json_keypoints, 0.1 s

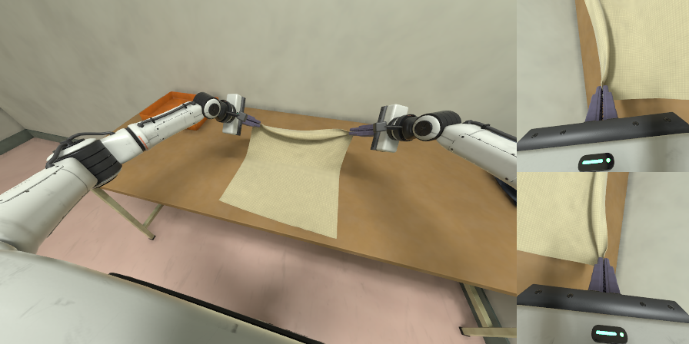R 762 -184 967, 71 37 -60, 65 0 76, 2. L 749 190 949, 71 -37 -60, -65 -1 -76, 3. Base. Head 15 48. Camera 146 21 1344, 65 17 -74, 26 -97 0
{"right": {"points": [677.3, -228.8, 1039.1, 754.9, -184.1, 958.5, 769.2, -184.0, 975.3]}, "left": {"points": [663.6, 234.7, 1020.7, 741.4, 190.1, 940.1, 756.4, 190.3, 957.8]}, "base": [0.0, 0.0, 0.000], "head": [0.262, 0.836]}

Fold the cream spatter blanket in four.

{"right": {"points": [650.7, -228.4, 1042.7, 726.3, -183.4, 960.2, 741.8, -183.4, 977.8]}, "left": {"points": [650.1, 238.0, 1018.8, 727.4, 192.4, 938.5, 740.5, 192.5, 953.6]}, "base": [-0.2, 0.0, 0.000], "head": [0.260, 0.836]}
